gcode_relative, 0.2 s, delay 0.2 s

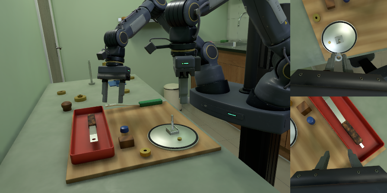R 599 -143 84, 27 21 -94, 64 -77 1, 52. L 502 126 134, 0 0 -100, -60 -80 0, 19. Base. Camera 908 566 332, -51 -80 -30, -83 55 -6

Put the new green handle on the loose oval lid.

T1 G91 G1 X-39.0 Y-7.1 Z0.2 A0.1 B-0.1 C-12.9 S52.0
T2 G91 G1 X0.0 Y0.0 Z0.0 A0.0 B0.0 C0.0 S0.4
